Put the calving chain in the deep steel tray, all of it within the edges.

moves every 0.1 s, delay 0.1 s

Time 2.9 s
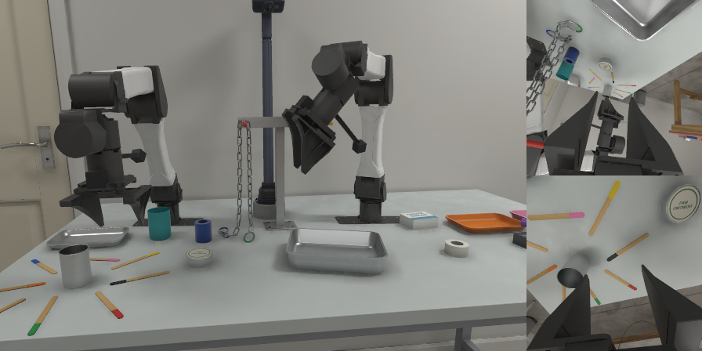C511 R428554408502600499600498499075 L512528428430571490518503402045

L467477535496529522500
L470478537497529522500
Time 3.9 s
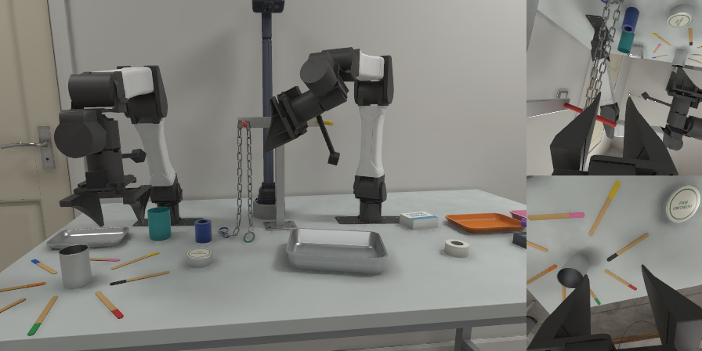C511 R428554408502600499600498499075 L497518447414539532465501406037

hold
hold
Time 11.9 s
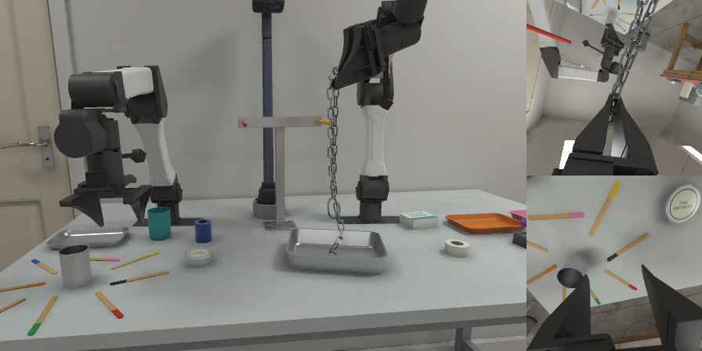C511 R428554408502600499600498499075 L533494426413539471535507406009

L512564501500502483500
L511564500499503483500
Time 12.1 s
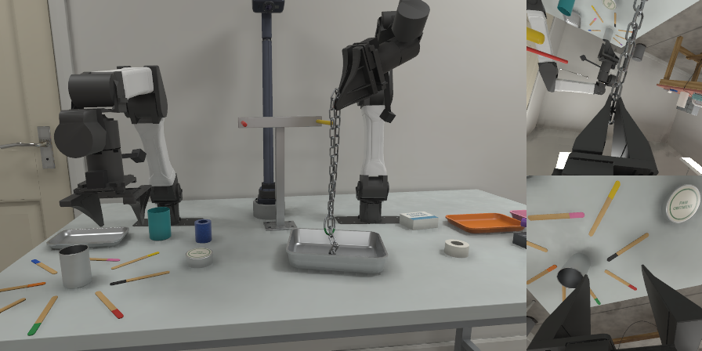C511 R428554408502600499600498499075 L534502427415545472535508407009

L509563499498503483500
L509562497497503483500
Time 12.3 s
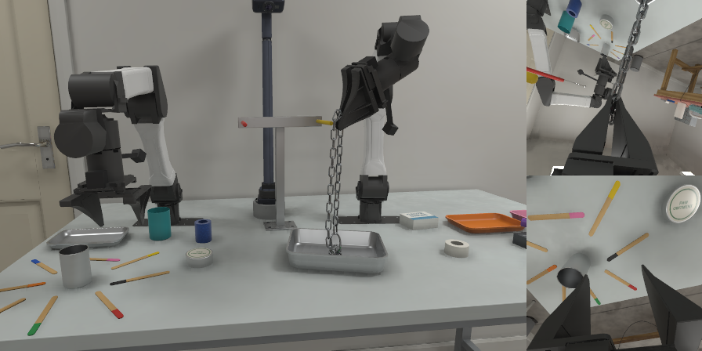C511 R428554408502600499600498499075 L536515428419554477534511407009

L509561495496503484500
L509560492495504484500
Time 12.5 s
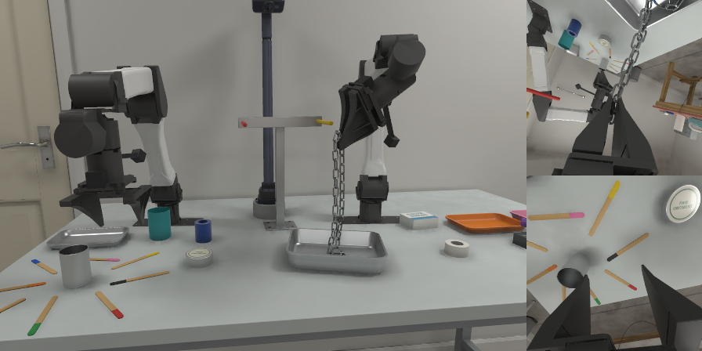C511 R428554408502600499600498499075 L537526429423561480534512407009

L509560490494504484500
L509562489495505484500
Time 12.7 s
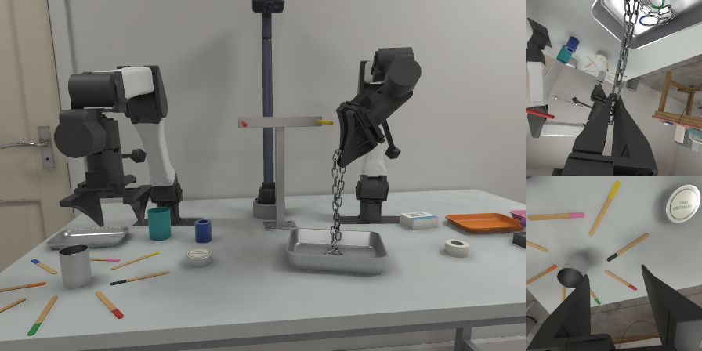C511 R428554408502600499600498499075 L538532429426565482533511406009

L509565488495505483500
L510569487496505483500
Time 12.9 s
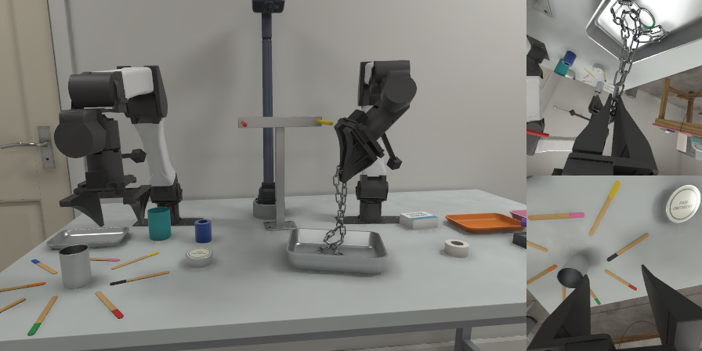C511 R428554408502600499600498499075 L539541430430570483532509406009

L510572487497505483500
L510569488498504483500
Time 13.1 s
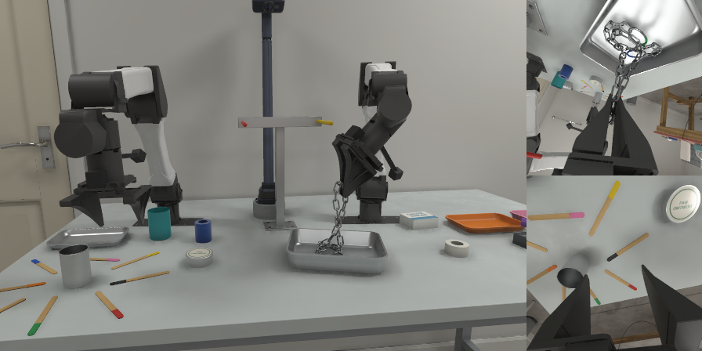C511 R428554408502600499600498499075 L540550429435574486530508405009

L509563489497504485500
L507553489496504487500
